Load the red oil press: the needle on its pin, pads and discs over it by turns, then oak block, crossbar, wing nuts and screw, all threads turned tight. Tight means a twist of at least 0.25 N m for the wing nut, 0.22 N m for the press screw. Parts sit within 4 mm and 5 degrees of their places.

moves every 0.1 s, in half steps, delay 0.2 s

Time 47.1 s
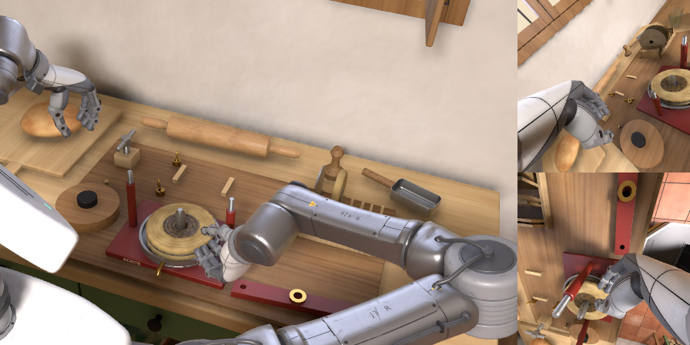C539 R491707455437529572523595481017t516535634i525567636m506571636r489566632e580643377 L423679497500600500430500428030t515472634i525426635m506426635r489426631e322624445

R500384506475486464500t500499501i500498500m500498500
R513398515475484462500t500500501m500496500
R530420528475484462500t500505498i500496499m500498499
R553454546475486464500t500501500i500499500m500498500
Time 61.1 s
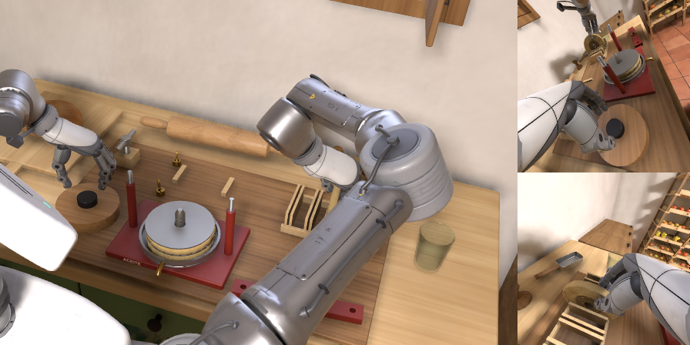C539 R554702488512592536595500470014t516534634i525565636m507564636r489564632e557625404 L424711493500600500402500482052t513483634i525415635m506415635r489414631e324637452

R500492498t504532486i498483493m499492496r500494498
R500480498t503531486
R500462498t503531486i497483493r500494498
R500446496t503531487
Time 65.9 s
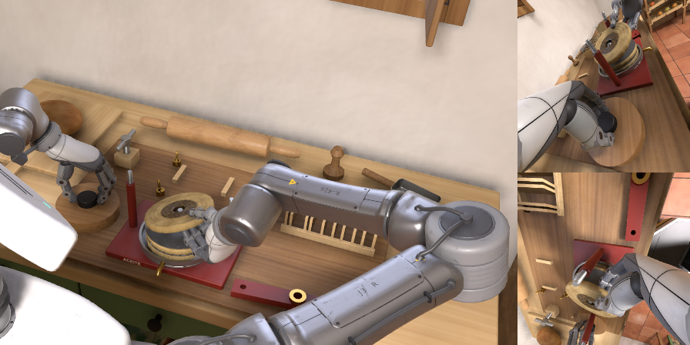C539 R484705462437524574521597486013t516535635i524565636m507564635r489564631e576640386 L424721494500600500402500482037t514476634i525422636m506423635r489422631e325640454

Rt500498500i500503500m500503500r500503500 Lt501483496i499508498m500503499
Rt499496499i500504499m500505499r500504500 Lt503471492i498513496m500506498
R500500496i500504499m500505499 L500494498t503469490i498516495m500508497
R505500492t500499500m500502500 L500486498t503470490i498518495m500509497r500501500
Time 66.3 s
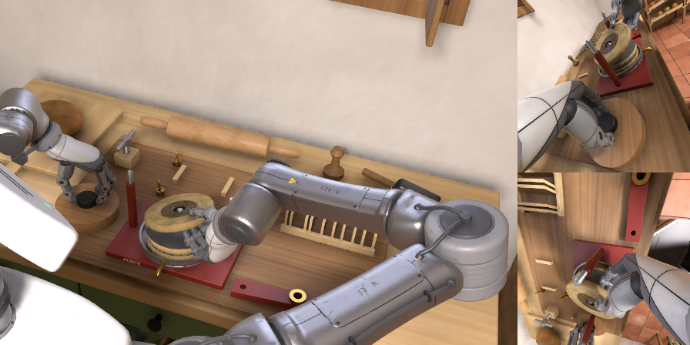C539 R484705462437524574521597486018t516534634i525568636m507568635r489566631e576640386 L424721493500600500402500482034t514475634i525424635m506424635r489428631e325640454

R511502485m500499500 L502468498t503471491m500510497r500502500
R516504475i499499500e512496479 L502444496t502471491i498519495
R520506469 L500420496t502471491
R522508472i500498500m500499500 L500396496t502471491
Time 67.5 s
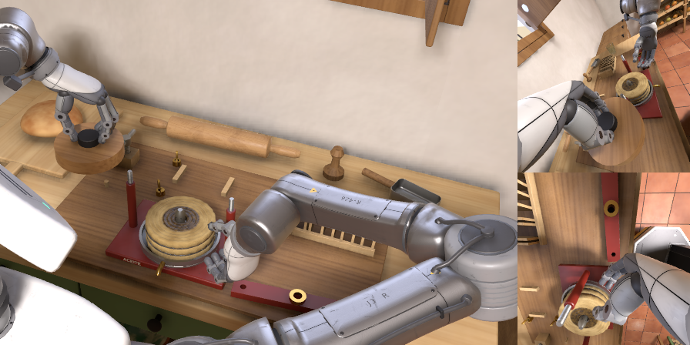C539 R498709452449543575522590463045t514520634i525581635m507581635r489582631e579636376 L434677490500600500402500482033t515473634i525423635m507424635r489430631e331622452

R545502481455528491500 L614484452t502471491e587480541
R545502483455528489500 L612486452502500498500t502472491e594482537
R545502483455528489500 L601496457t502472491e588486531
R543502483457528491500 L585510462t502471491e578494526
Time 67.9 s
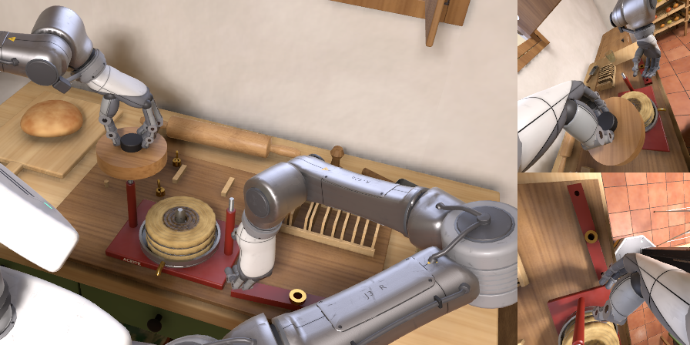C539 R509711447468570564516571431045t514520634i525581635m507581635r489582631e577633379 L458674480499600500402499482033t515473634i525423635m507424635r489430631e349617460

R545504483457526491500 L560532472t502471491e559510522
R545504485455526489500 L533554484t501472491e537524521
R543506487455528489500 L513568493t501472491e520536522
R543506487455528489500 L500570498t501472491e509542521
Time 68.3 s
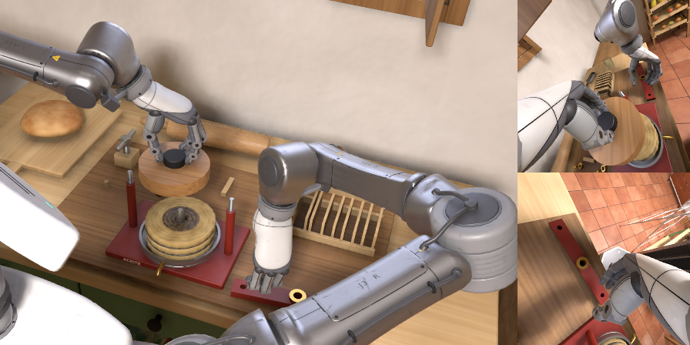C539 R520713443484589542504543410045t514520634i525581635m507581635r489582631e574633385 L475679473499600500402499482033t515473634i525423635m507424635r489430631e362618464

R543506487459526489500 L496558498t501471491e505538516
R539506487465522489500 L498536498t501472491e503524510
R531504488471518492500 L498516496t501472491
R519502491480512495500 L496504496t501472491
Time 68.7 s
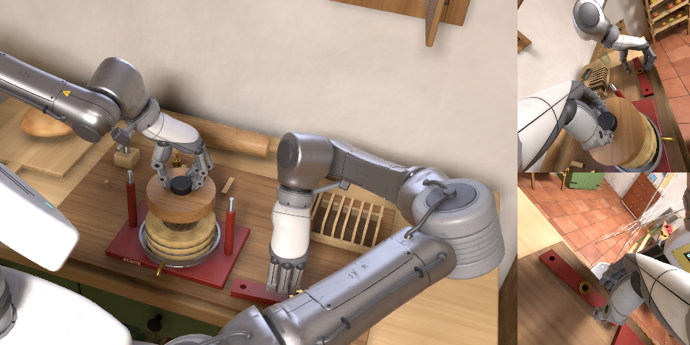C539 R530715439496599513487512402045t514520634i525581635m507581635r489582631e571635391 L476693473500600500402500482033t515473634i525423635m507424635r489430631e364625467

R508500495490506497500 Lt501472491
R502500496 Lt501472491
R500500498500500498500 Lt501472491
R498498498 Lt501472491
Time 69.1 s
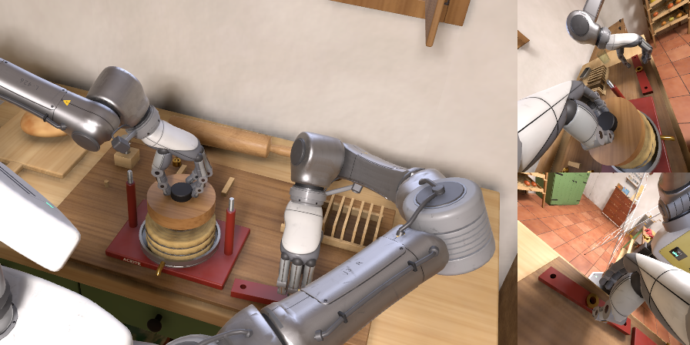C539 R534715438499600500479499402045t514520634i525581635m507581635r489582631e570637393 L476695473500600500402500482033t515473634i525423635m507424635r489430631e364625468

Lt501472491
Lt501472491
Lt501472491
Lt501472491
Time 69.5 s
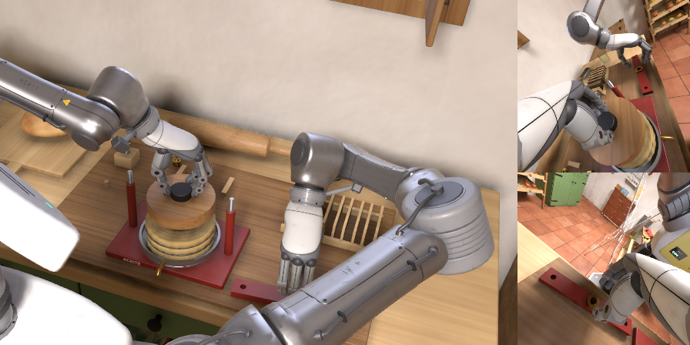C539 R534715438500600500479500402045t514520634i525581635m507581635r489582631e570637393 L476695473500600500402500482033t515473634i525423635m507424635r489430631e364625468

Lt501472491
Lt501472491i499519495
Lt501472491
Lt501472491
R498500498 L498496500t501470489i497520494m499511496
R498504498 L496500500t501468489i497521494m499512496
R498512498 L496504498t501468489
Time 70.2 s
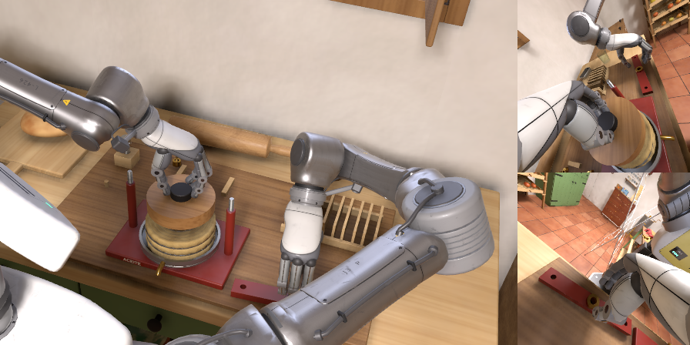C539 R534716438500600500479500402045t514520634i525581635m507581635r489582631e570637393 L476695473500600500402500482033t515473634i526424636m507424635r489430631e364626468

R498524498 L496508498t501468488
R498534498 L496514498498500500500t501468488
R498540498 L496518498t501468488
R498540498t500503500i500498500m500499500r500498500 L498516498t501468488
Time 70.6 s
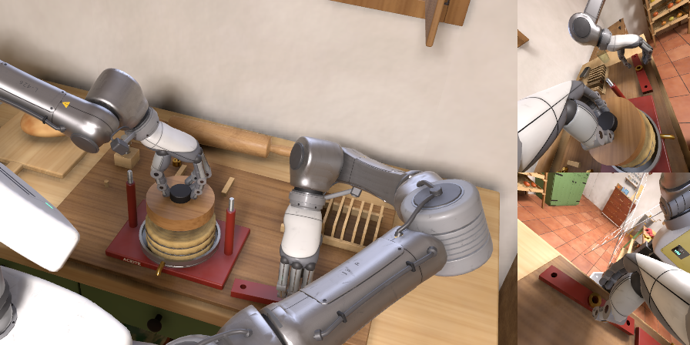C539 R534720438500600500479500402045t514520634i525581635m507581635r489582631e570640394 L475697473500600500402500482033t515473634i526424636m506424635r489430631e363627468

R498528498t501506500i500495500m500496500r500495500 L498510498t501468488
R498516498t501506500m500496500r500495500 L496506498t501468488
R498506498t501505500i500495500m500496500r500495500 L496500500t501468489
Rt501504500i500495500m500496500r500495500 L496496504t501468489
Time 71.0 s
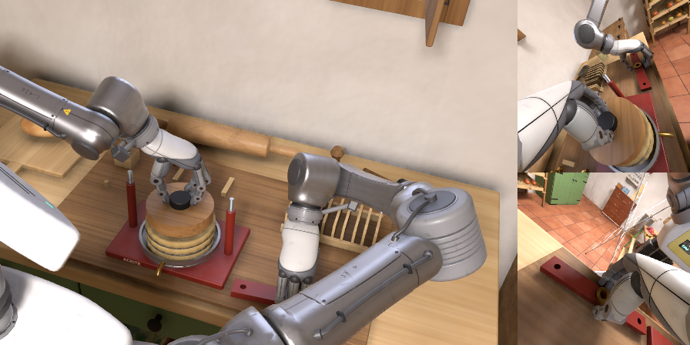C539 R534728438500600500479500402038t514524634i525578635m506579635r489578631e570643396 L475701474500600499402500482033t515473634i526423636m506424635r489430631e363630469

Rt500501500i500495500m500496500r500495500 L498496500t501468488
Rt500499500i500501500m500496500r500498500 L500498494t501468488
Ri500501500m500499501r500501500 L500500494t501468488i497522493
Rt501515497i499492498m500498499r500498499 L498504496t500476492i498517495m500509497
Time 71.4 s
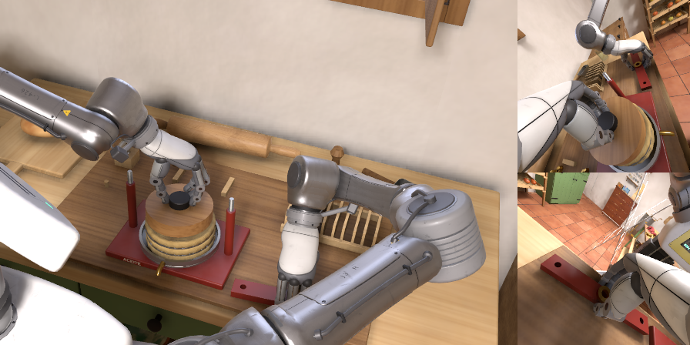C539 R534728437500600500479500402032t515526634i525574636m506574635r489574632e570644396 L475701474500600499402500482033t515473634i526423636m506424635r489430631e363630469

Rt503528492i499484496m500494498r500496499 L498504498t500492498i499506499m500503499
Rt504536486i498480493m500491496r500495499 L498502498t500501500i500499500m500499500
Rt504535487r500495499 Lr500499500
Rt504535487i498479494m499490497r500494499 Li500499500m500499500r500498500
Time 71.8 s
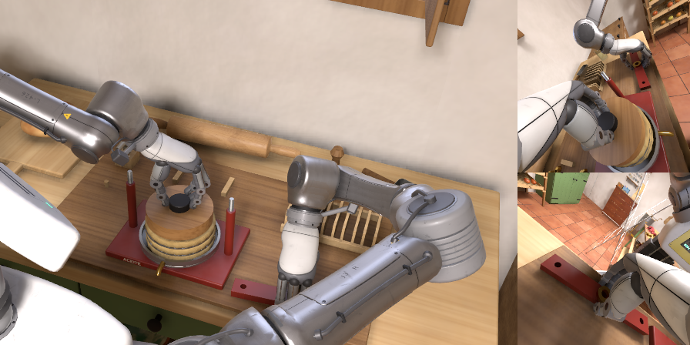C539 R534728438500600500479500402029t515528634i525573635m507574635r489574631e570644396 L475702474500600499402500482034t514474634i526423636m506424635r489430631e363631469

Rt504534487m499490497 Lt500499500i500499500m500499500r500498500
Rt504535487 Lt500502500i500497500m500497500r500496500
Rt504535486r500494498 Lt499507500i500493500m500493500r500492500
Rt504535486 Lt499508500i499494500m500493500r500488500
Rt504535486 Lt499505500i499497500m500496500
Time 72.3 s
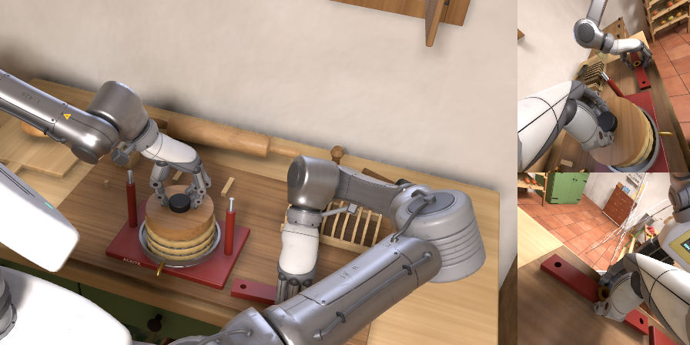C539 R534728437500600500479500402028t515529634i525573636m506573635r489573632e570644396 L475702474500600499402500482040t514477634i526420636m506421635r489426631e363631469

R498496498t504535486 L498496498t500501500m500499500
R498490498t503535486 L498488498
R496478498500502500500t503535486e496486502 L498480504i500501500m500501500
R490454501t503535487m500490496 L495472520500498498500
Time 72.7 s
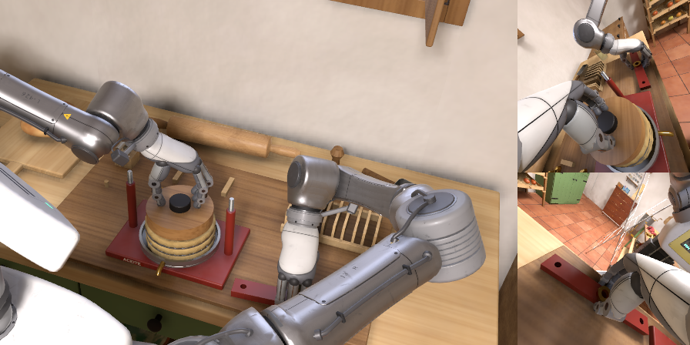C539 R534728438500600500479500402028t515529634i525573636m506573635r489573631e570643396 L475702474500600499402500482051t513483634i525415636m506415635r489416631e363630469

R481428507t503535487i497479493 L491470543500496498500
R469404514500502500500t503535486 L487480571500492500500e502492498
R458392523t503535486 L483496593500490500500t500498500i500503500m500502500r500502500e508502503
R448390530500504500500t503535486r500495499 L482516607502488500500t501495500i500506500m500505500r500505500e511520509
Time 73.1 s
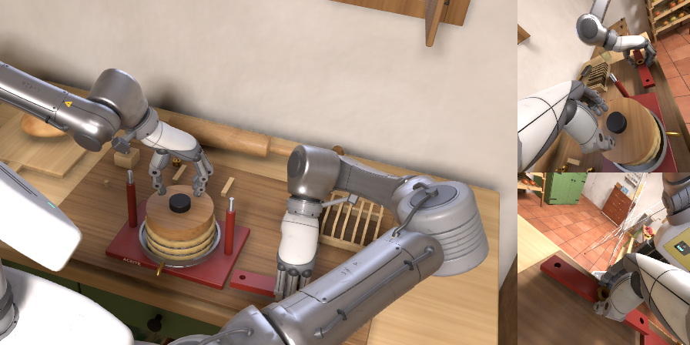C539 R532718439500600500478500402028t515529634i525573636m506573635r489573631e569637395 L474697481501600499402500480050t513482634i525416636m506416635r489415631e362628468

R439394534t503535486 L482530613502488500500i500506500r500505500e517536515
R429404539500504500500t503535486 L482540613502486500500t501496500i500506500m500505500r500505500e523542518
R421418544500506500500t503535486r500494498 L484544611502486500500t501496500i500505500m500505500r500505500e531544518
R410432550500506500500t503535486 L484544611502488500500r500504500e537550519
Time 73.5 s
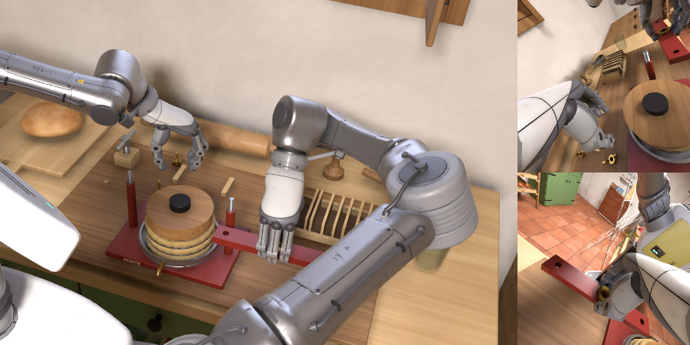C539 R519694447500600500475500403028t515529634i524573636m506573635r488573632e561627401 L471702507500600499405500470039t514477634i525423636m506421635r489421632e365633471

R404442553500504500500t503535486 L484544607502488500500t501497500e541552517
R400452555502504500500t503535486r500495499 L485542597504488500500t500497500i499502500
R402460553502504500500t503535486 L486534581504490500500t500492498i499505498m500503499
R410478548502504500500t503535486 L492520556504492500500t500501500i500499500m501500500
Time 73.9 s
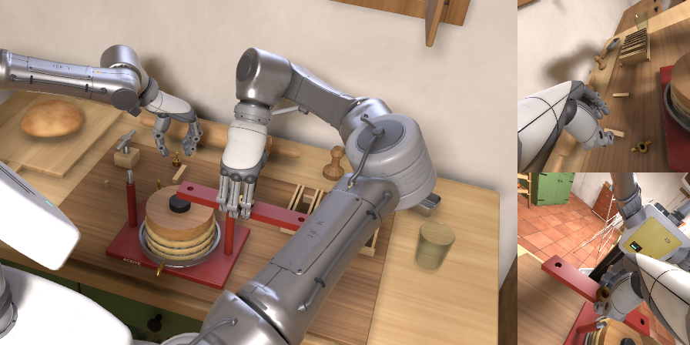C539 R501683458500600499472499404028t515529634i524573636m506573635r488573631e545624414 L468711529500600498407499462032t515474634i525426636m506425635r489425631e372643474

R419498542t503535486 L496512530t500501500m501500500
R433514535502502500500t503535487r501494498 L499504510502498500500t499503501
R448522528t502534487
R467520518t502535486
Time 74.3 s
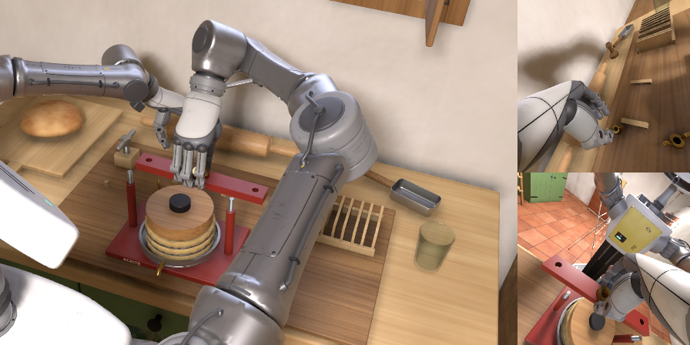C539 R480682470501600499470499405028t515529634i524573636m506573635r488573632e529627425 L466716540500600499409500458030t515473634i525426636m507426635r489425631e376648475

R483512509t502535486
R494502502t502535486r500495499
Rt502535487
Rt502534487 L500498496
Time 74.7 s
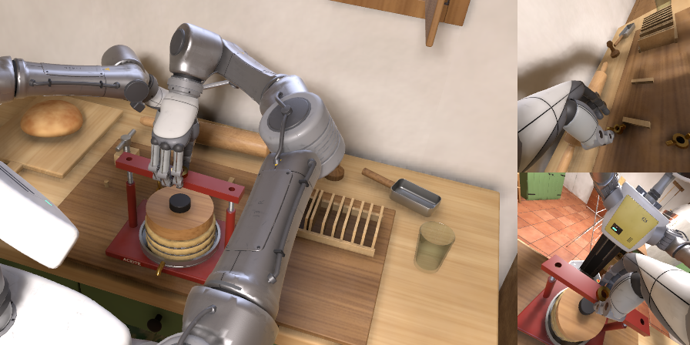C539 R475686473501600499470500405028t515529634i524573636m506573635r489573631e523630428 L466716540500600499409500458031t515473634i525426636m507426635r489425631e376648475

Rt502534487
Rt502534487r500494498
Rt502534487
R502492494t502534487 L502496494
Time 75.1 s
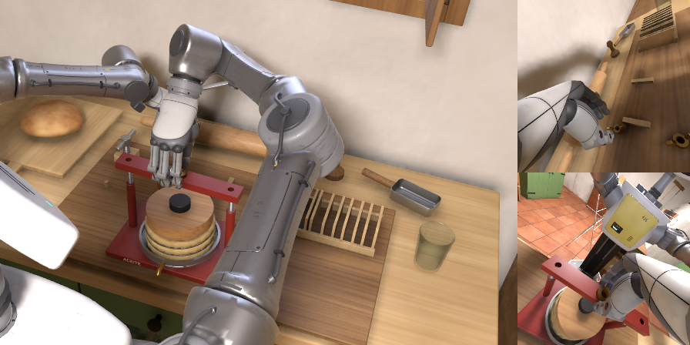C539 R475686473501600500470500405028t515529634i524573636m506573635r489573632e523630428 L466716540500600500409500458031t515473634i525426636m507426635r489425631e376648475

Rt502535487
R502492494t502535487r500495499
Rt502534487 L500496494
Rt502534487
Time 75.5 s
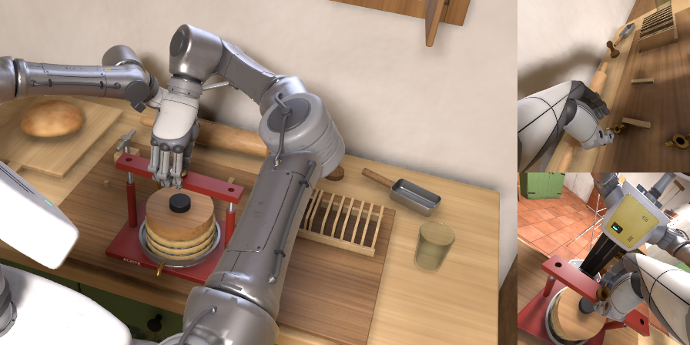C539 R475686473501600500470500405028t515529634i524573636m506573635r489573631e524630428 L467716540500600500409500458031t515473634i525426636m507426635r489425631e376648475

Rt502534487
R500494496t501534487r500494498
R502498496498498498500t501534487
R502500494498496498500t501534487
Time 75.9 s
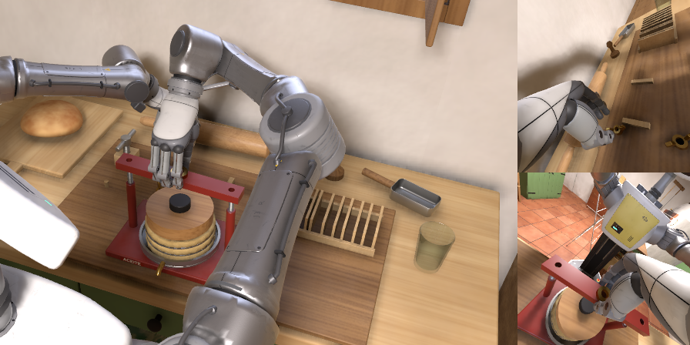C539 R476686473501600500470500405028t515529634i524573636m506573635r489573632e524630428 L467716540500600500409500458031t515473634i525426636m507426635r489425631e376648475

R500502494t501534487r500495499
R500504496t501534487
R500504496t501534487
R500502496t501534487e494506504
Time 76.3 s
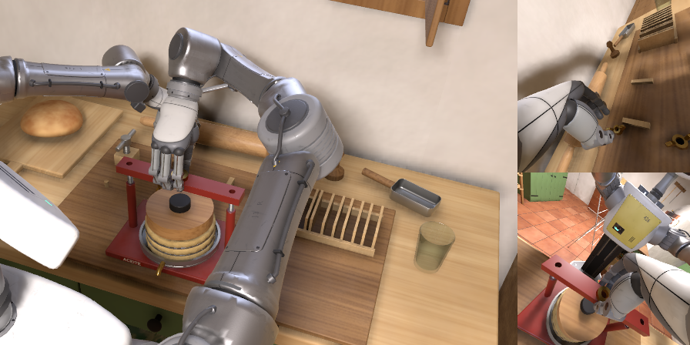C539 R476688473502600499471499404028t515529634i524573636m506573635r488573632e523631428 L467716540500600500409500458031t515473634i525426636m507426635r489425631e376648475

R500502496t501534487r500494498e494506504
R500502496t501534487e494506504
R500504496t501534487i499479493e496508502
R500502496t501534487e496510504
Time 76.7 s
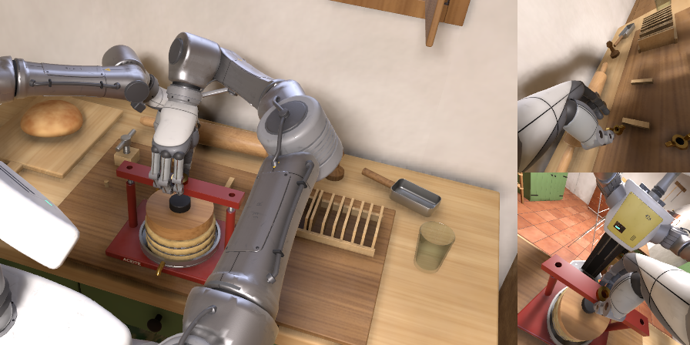C539 R476690473502600499471499404028t515529634i524573636m506573635r488573631e523632428 L467716540500600500409500458031t515473634i525426636m507426635r489425631e376648475

R500502496t501534487e496510504
R500502496t501534487i498480493e496510504
R500502496t501534487e496510504
R500502496t501534487e496510504
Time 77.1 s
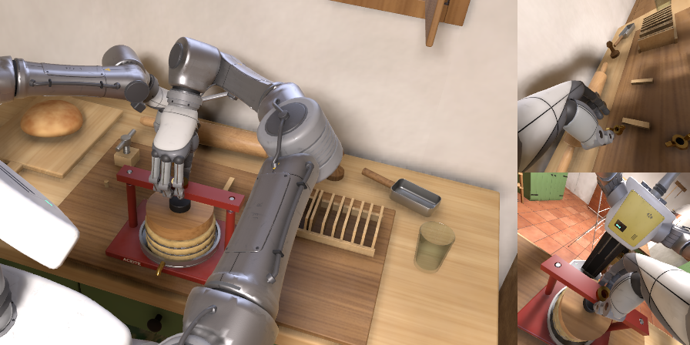C539 R476693473502600499471499404028t515529634i525573636m507573635r488573631e523633429 L467716540500600500409500458031t515473634i525426636m507426635r489425631e376648475

R500502496t501534487e496510504
R502504496t501534487e496510504
R502504496t501534487e496510504
R500500494t501534487e494506504
